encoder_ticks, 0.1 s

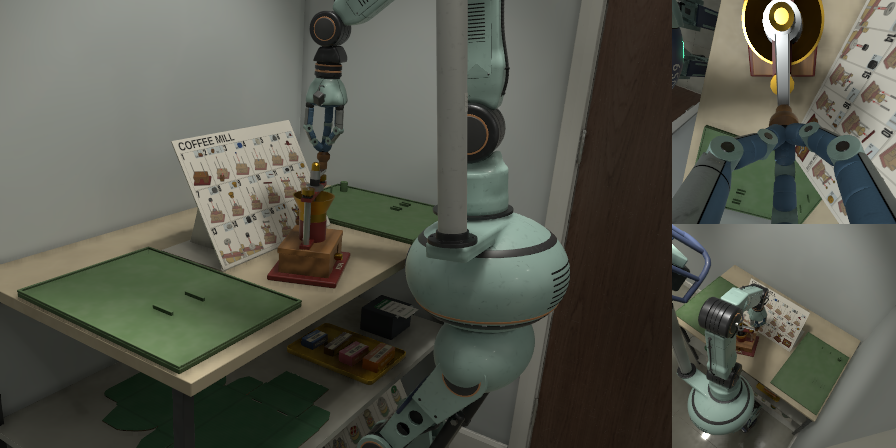R joints -13 -7 130 -2 50 20, 297 70 264, 0 0 -100, 99 -10 0, 0, tips 0 -6 147, 7 5 147, -6 4 148. Torso joints 287. Base. Camera -533 1267 563, 52 -79 -32, -82 -56 6
1898,1969,3529,2027,2613,2279,0,0,-6,147,7,5,147,-6,4,148,287,0,0,2048

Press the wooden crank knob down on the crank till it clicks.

1898,1980,3536,2026,2597,2280,13,0,14,135,-16,-9,130,19,-11,129,287,0,0,2048
